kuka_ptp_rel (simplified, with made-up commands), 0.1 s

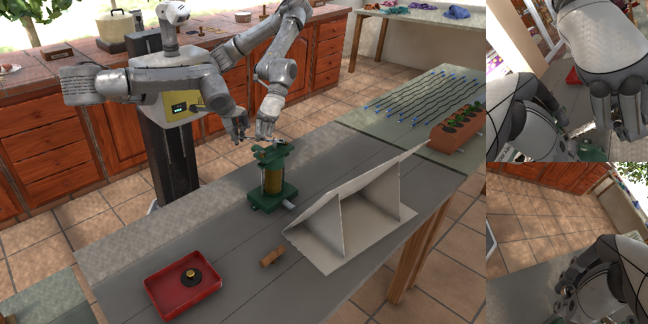R joints 105 62 -84 114 138 -54 -61, 529 -57 202, 15 9 -98, -50 87 0, 6, tips 17 39 135, 26 61 135, 7 61 135, -11 44 71. L joints 122 55 -111 117 108 -18 28, 590 -15 216, -9 -20 -97, -58 81 -12, 9, tips 17 -33 123, 18 -70 124, 7 -47 80, -11 -43 71. Torso joints 596. Base. Camera 1269 -652 765, -63 53 -57, 65 76 -3

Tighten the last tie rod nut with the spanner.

R: PTP_REL {A1 0.16, A2 -0.40, A3 0.01, A4 0.16, A5 -0.21, A6 0.35, A7 0.55}
R: GRIP(5.3)
L: PTP_REL {A1 -0.49, A2 -0.19, A3 1.44, A4 -0.97, A5 1.78, A6 -2.41, A7 -1.46}
